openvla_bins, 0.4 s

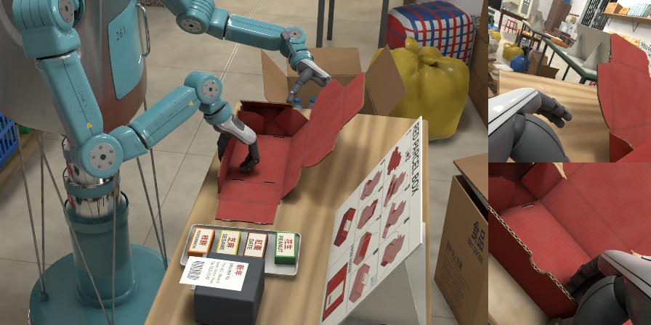R -24 2 1802, -19 81 55, 98 18 7, 31, tips 15 24 125, 21 70 125, 4 71 125. L 169 -155 1971, -32 83 -46, -94 -23 25, 86, tips 15 4 125, 21 -98 126, 4 -97 125. Base. Camera 1020, 0 -83 -55

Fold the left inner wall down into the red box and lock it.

128 128 128 128 128 128 104 129 128 128 128 129 129 128 128 128 125 137 112 129 155 147 229 128 128 128 128 128 128 128 128 128 128 128 128
